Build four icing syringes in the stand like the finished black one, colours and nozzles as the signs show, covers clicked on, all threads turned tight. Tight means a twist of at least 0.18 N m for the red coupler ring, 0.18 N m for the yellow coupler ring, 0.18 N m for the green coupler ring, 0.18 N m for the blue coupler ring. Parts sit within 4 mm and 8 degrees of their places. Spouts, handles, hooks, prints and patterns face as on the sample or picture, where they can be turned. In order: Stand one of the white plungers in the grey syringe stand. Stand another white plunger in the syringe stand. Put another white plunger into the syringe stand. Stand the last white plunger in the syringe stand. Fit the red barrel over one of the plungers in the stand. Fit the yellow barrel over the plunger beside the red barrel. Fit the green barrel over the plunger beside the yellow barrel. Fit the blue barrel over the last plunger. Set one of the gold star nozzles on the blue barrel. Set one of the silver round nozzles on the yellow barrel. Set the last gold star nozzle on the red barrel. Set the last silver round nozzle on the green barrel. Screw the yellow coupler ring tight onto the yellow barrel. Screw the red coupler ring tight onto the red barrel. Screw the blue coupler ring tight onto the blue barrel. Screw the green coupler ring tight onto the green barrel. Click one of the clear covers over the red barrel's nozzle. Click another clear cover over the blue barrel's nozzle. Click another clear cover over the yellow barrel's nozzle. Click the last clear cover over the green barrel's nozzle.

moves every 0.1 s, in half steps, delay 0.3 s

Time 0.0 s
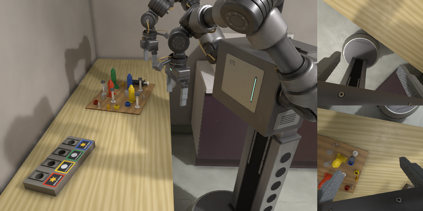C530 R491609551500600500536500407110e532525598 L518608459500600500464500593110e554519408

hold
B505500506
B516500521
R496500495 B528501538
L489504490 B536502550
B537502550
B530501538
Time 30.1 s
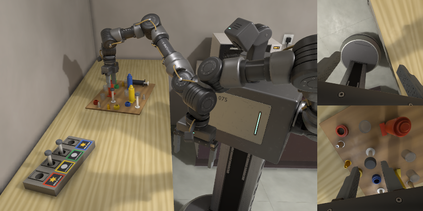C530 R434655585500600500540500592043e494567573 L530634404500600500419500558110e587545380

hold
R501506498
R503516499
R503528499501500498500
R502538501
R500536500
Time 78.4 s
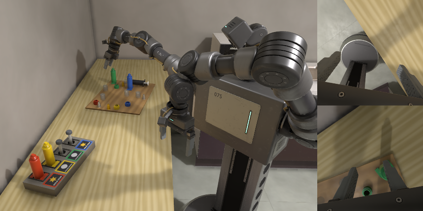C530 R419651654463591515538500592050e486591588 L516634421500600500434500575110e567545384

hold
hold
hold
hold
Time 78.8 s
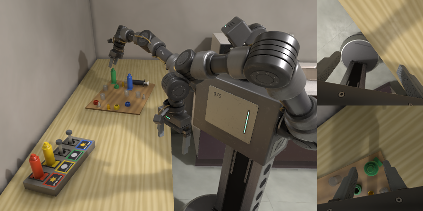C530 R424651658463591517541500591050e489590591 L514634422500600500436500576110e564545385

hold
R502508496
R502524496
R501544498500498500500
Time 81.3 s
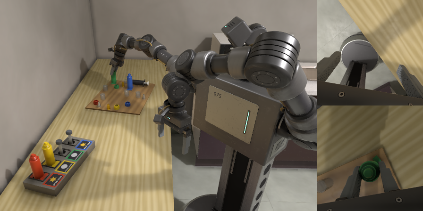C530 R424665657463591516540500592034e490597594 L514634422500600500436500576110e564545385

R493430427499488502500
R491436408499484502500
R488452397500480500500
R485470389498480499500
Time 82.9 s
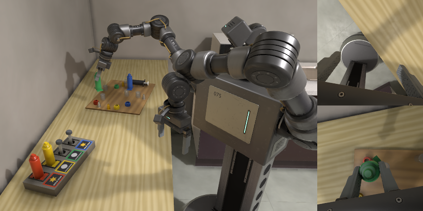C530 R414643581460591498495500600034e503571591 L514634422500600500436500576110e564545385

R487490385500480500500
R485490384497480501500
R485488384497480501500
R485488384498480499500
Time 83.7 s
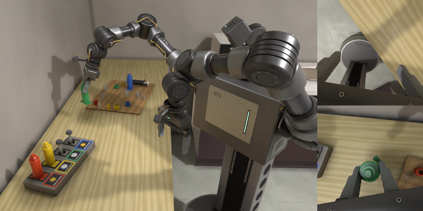C530 R407639532462592487466500594034e486568578 L514634422500600500436500576110e564545385

R485488384498480499500
R485488384497480501500
R485488384499478502500
R485490384499478502500
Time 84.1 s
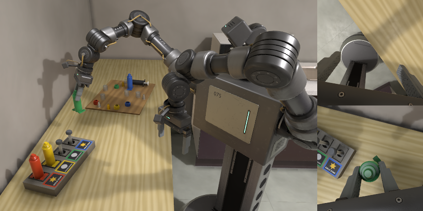C530 R405637508465592481452500588034e477562563 L514634422500600500436500576110e564545385

R485496384500480500500
R485504389500480500500
R487510394499482502500
R488512413499484502500e472520441
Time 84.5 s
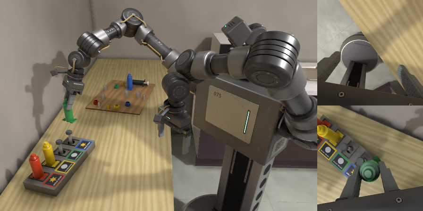C530 R402636484468592476439500579034e470557545 L514634422500600500436500576110e564545385

R492512433499488502500e475524458
R494508459497492501500
R497504476
R499500488500498500500
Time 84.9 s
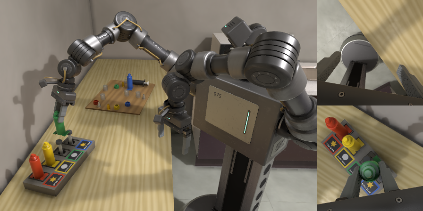C530 R400638463471592472430500571034e464558528 L514634422500600500436500576110e564545385

hold
hold
hold
hold
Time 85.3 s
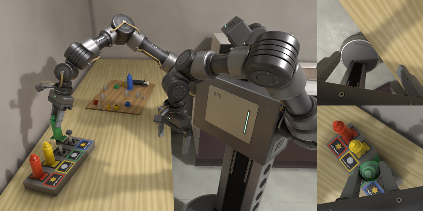C530 R399639458472592471428500569034e461560524 L514634422500600500436500576110e564545385

hold
R499508502
R497518501
R497524501
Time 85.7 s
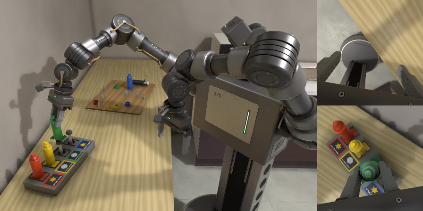C530 R399639459472592471428500569034e461560524 L514634422500600500436500576110e564545385

R500526500
R500534500
R500544500
R502554501
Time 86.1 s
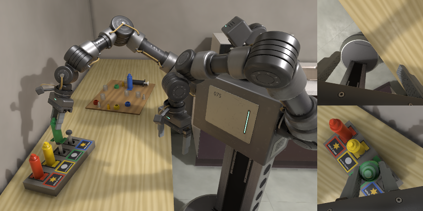C530 R398643459472592471428500569034e460561524 L514634422500600500436500576110e564545385

R501558503
R501554503
R501548503
R502538501
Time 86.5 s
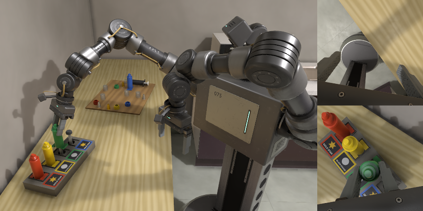C530 R398651458471591471428499569034e458565524 L515634422500600500436500576110e564545385

R502530501
R501520503
hold
hold
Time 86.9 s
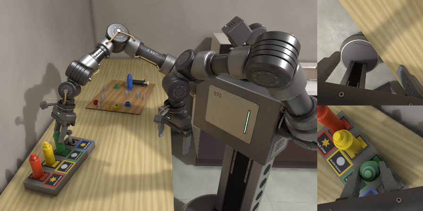C530 R398659459472591471428500569034e456569523 L515634422500600500436500576110e564545385

R499508502
R499502502501500498516
hold
hold
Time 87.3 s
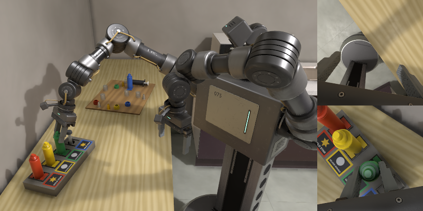C530 R398659459471591471428500569034e456570523 L515634422500600500436500576110e564545385

R500500500
hold
hold
hold
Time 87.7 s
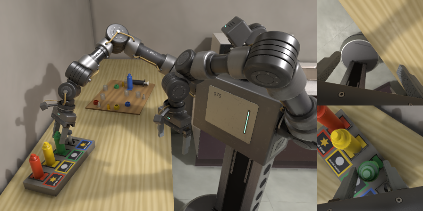C530 R398659459472591471428500569050e456570523 L514634422500600500436500576110e564545385

hold
R502476501
R503452504
R506426514500504500500
R512418533503510499500
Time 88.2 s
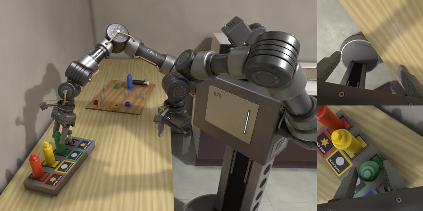C530 R398659459472592471428500569050e456569523 L514634422500600500436500576110e564545385

R520434566503518499500
R528464593502526496500e530484581
R533490611502532496500
R534502617502534496500
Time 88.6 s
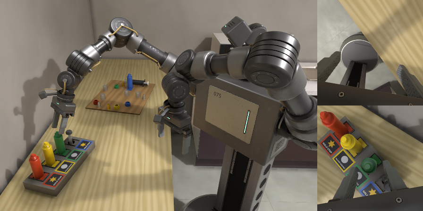C530 R399646462471592472430500572050e460562526 L514634422500600500436500576110e564545385

R536506613504532497500
R537504611504532497500
R537504611503532495500
R535506615503532495500
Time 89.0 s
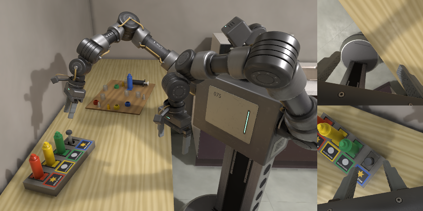C530 R406641483468592479447500585050e467560544 L514634422500600500436500576110e564545385

R535506615502532496500
R535504615502534496500
R538504614503534495500e549516566
R537504611503532495500e559492551
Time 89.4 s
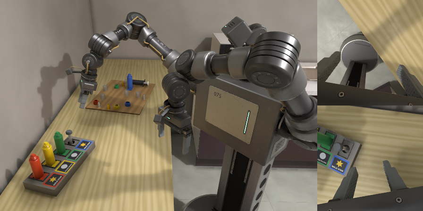C530 R413642507467593488467500594050e474564562 L514634422500600500436500576110e564545385

R538504614502534496500e567484545
R539504617502534496500e567492545
R539504617502532496500
R537504616502532496500
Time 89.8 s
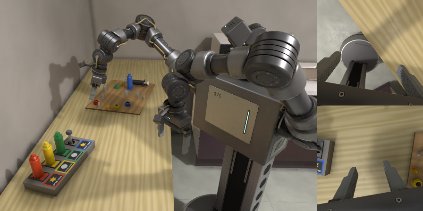C530 R420643530467594496490501599050e484568577 L514634422500600500436500576110e564545385

R536504613500534496500
R539502612500534496500
R539502612500534496500
R538502614500532496500
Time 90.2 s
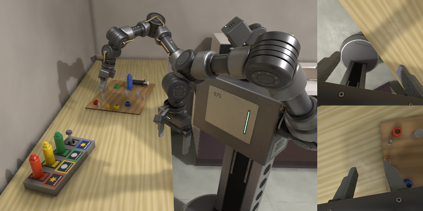C530 R428644554469595503513501599050e498568586 L514634422500600500436500576110e564545385

R537502611500532496500
R539502612500532496500
R538504610500532496500
R539504612499532497500
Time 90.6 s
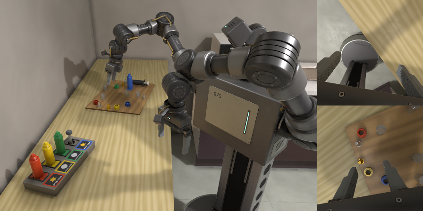C530 R436645577474596509536501593050e510567592 L514634422500600500436500576110e564545385

R537502611499532497500
R536504609499532497500
R537508607499532497500
R536514601499530497500
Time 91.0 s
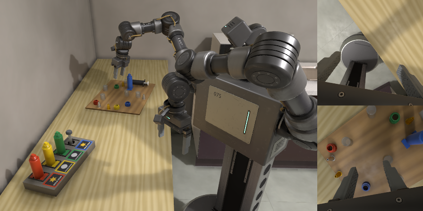C530 R444646601479597514557501582050e519568595 L514634422500600500436500576110e564545385

R529518583499524497500
R522520563501518498500
R513514540500512500500
R509508522500508500500
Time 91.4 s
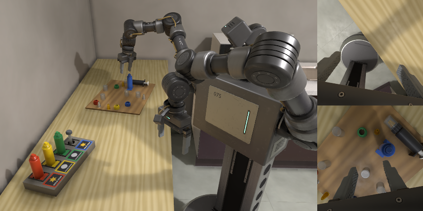C530 R452647623484597516574501567050e521569596 L514634422500600500436500576110e564545385

R504504509
R501500503
hold
hold
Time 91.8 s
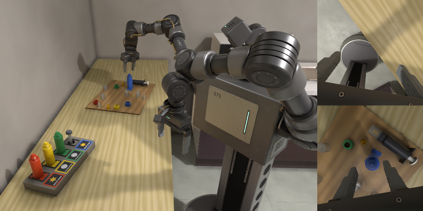C530 R455651633487598517580501560050e520572597 L514634422500600500436500576110e564545385

hold
R501510498
R501526498
R501546498
R500558500
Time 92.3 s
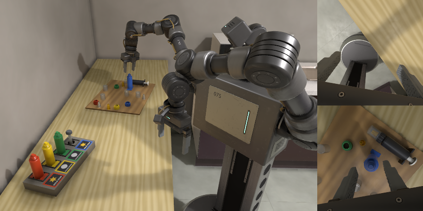C530 R455651633487598517581500559050e520572597 L514634422500600500436500576110e564545385

R500554500
R501540498
R501524498
R501514498
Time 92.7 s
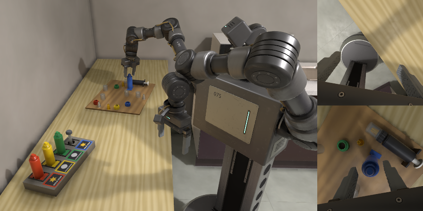C530 R455661633487598517581500559050e520576599 L514634422500600500436500576110e564545385

hold
hold
hold
R500498500500500500460
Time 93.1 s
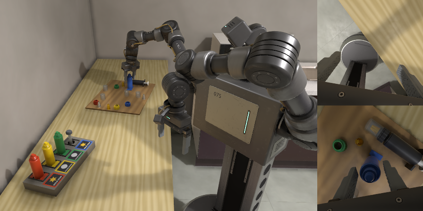C530 R455666633487598517581500559050e520580601 L514634422500600500436500576110e564545385

R500498500500500500460
R500500500500500500460
R502500501500500500466
hold
hold
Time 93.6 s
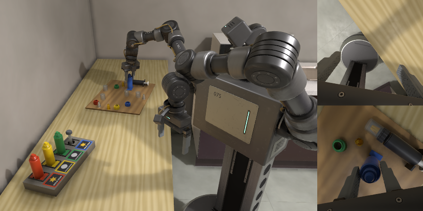C530 R455666633487598517581500559035e520580601 L514634422500600500436500576110e564545385

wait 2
R498480490500498500500
R493456478500494500500e504480493
R486434457500490500500e504468488
R479428435500484500500
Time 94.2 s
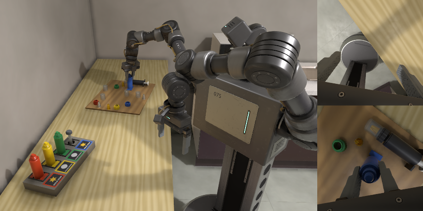C530 R455666633487598517580500559034e520580601 L514634422500600500436500576110e564545385

R472440414500478500500
R466458399500474500500
R463474393500470500500
R463486389498470499500
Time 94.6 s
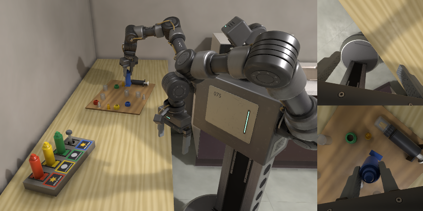C530 R452654625486598517576500565034e521574598 L514634422500600500436500576110e564545385

R463490389498470499500e467482481
R461490388498470499500e463474472
R462488386500470500500e458478472
R462488386499470502500
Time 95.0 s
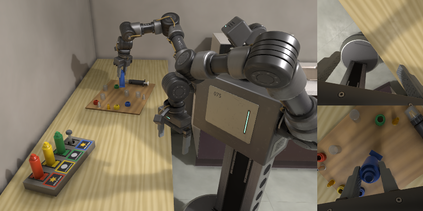C530 R445648603483598514562500579034e517569595 L514634422500600500436500576110e564545385

R463488389497470501500
R463490389498470499500
R463490389500470500500
R463490389500472500500
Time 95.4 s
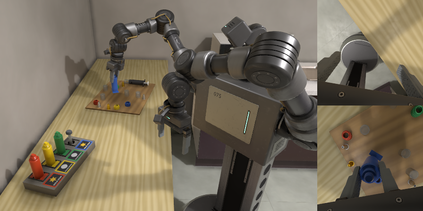C530 R437645580480597510543499590034e509564589 L514634422500600500436500576110e564545385

R463488389497472501500
R464488387497470501500
R463488389498470499500
R463488389500470500500
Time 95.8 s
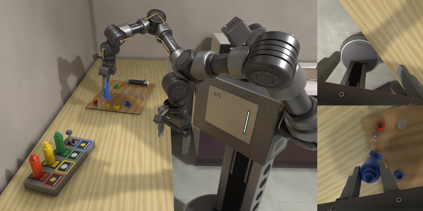C530 R429643557479598506523499597034e496563582 L514634422500600500436500576110e564545385

R464488387499470502500
R464488387499470502500
R461486388497470501500
R463486389497470501500
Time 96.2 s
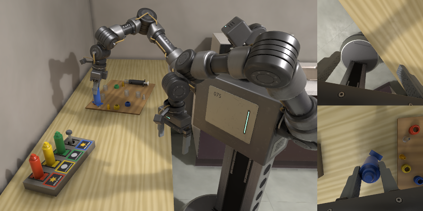C530 R422641534479598501502499600034e484560570 L514634422500600500436500576110e564545385

R463486389499470502500
R463486389499470502500
R463492389500472500500e465498410
R465500397500472500500e462512420
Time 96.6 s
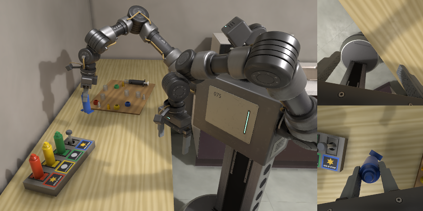C530 R414639510479598496481500598034e475555552 L514634422500600500436500576110e564545385

R470508415499476502500e464524439
R477510436497482501500e474522455
R485508459497490501500e482514468
R493502474499494502500e490506479
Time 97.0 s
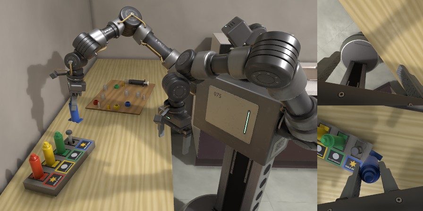C530 R407638487481598492461500592034e467554533 L514634422500600500436500576110e564545385

R497500487
R499500497500498500500
hold
hold
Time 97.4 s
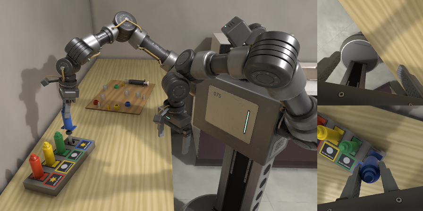C530 R403640477481598489452500588034e463558526 L514634422500600500436500576110e564545385

hold
R502512501
R501526498
R501526498
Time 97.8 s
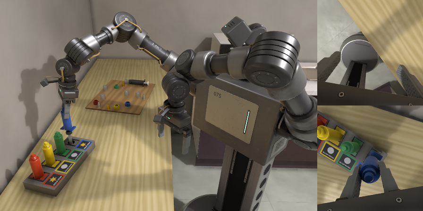C530 R403640477481598489452500588034e463558525 L514634422500600500436500576110e564545385

R500520500
R502526501
R502542501
R499554502
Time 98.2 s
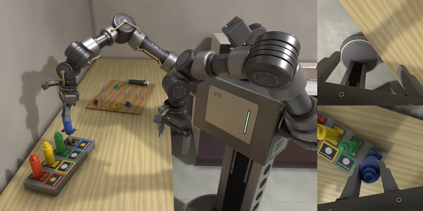C530 R403644476481598489452500588034e462560526 L514634422500600500436500576110e564545385

R499558502
R499552502
R502544501
R502536501
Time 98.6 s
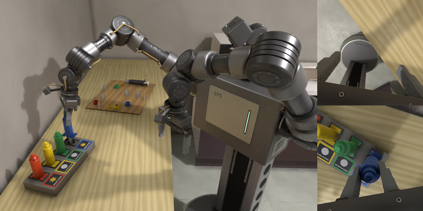C530 R403650476481597489452500588034e460563526 L515634422500600500436500576110e564545385

R502528501
R499520502
hold
hold
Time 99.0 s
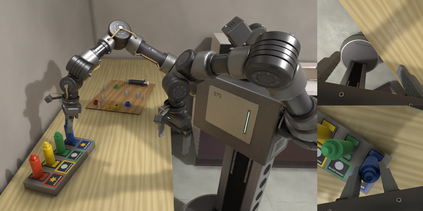C530 R403659476481598489452500588034e458567526 L515634422500600500436500576110e564545385

hold
R501508503
R501502503501500498517
hold
hold
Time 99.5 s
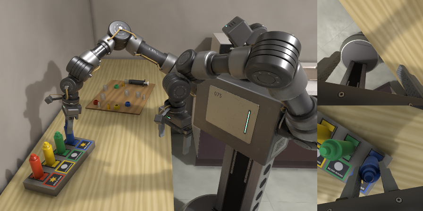C530 R403659476481597489452500588034e457567526 L515634422500600500436500576110e564545385

hold
hold
hold
hold
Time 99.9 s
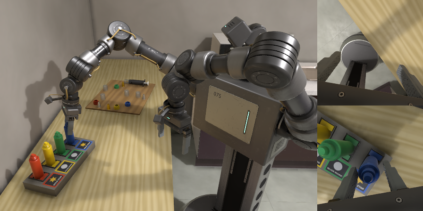C530 R403660477481598489452501588051e457567526 L514634422500600500436500576110e564545385

R500476500
R500450500
R501420498
R504406506500504500500
R510412537500518500500
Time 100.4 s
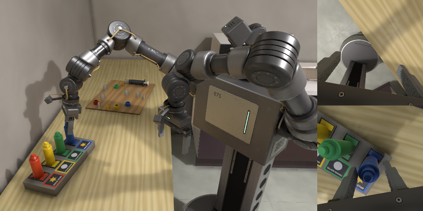C530 R403658477482598489452500588051e458566526 L514634422500600500436500576110e564545385

R517436572502532501500
R521466599500542500500e527490575
R524492611500546500500e521508585
R524510616501548498500
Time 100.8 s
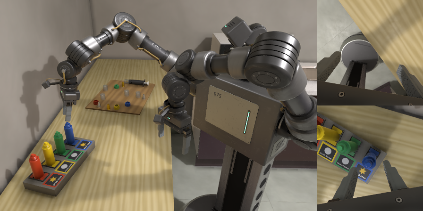C530 R404641479481598490456501590051e464558528 L514634422500600500436500576110e564545385

R525518614501548498500
R527522613502550501500
R527524613502548501500e530514569
R526524615501550498500e534510565
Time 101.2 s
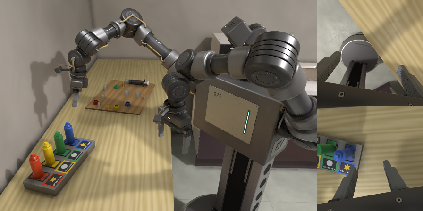C530 R409637501478598496486501599051e469558545 L514634422500600500436500576110e564545385

R526522615501550498500e537504555
R527522613503548499500e541498548
R527520613502548501500e541498543
R529520614502548501500
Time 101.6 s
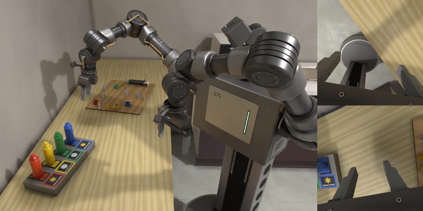C530 R414642525479598504522501598051e475561561 L514634422500600500436500576110e564545385

R528520611500548500483e534512542
R527522613501550498500e533510537
R527520613503550499500
R527520613503548499500
